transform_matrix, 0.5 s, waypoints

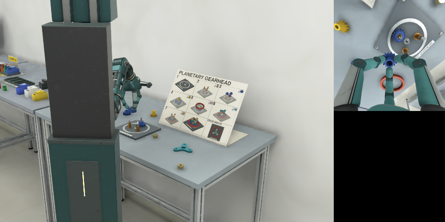R 473 -93 104, 1 0 -100, -80 60 -1, 27, tips 0 -20 152, 20 11 153, -20 12 153. Base. Camera -1356 -342 745, 94 4 -34, 4 -100 1
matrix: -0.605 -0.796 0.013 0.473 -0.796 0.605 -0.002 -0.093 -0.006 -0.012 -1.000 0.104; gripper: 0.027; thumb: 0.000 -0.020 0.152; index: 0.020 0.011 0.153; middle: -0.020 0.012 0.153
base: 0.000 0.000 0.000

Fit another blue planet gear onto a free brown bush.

matrix: -0.637 -0.771 0.004 0.416 -0.771 0.637 -0.004 -0.085 0.001 -0.006 -1.000 0.095; gripper: 0.013; thumb: 0.000 -0.013 0.149; index: 0.008 0.004 0.147; middle: -0.009 0.005 0.147
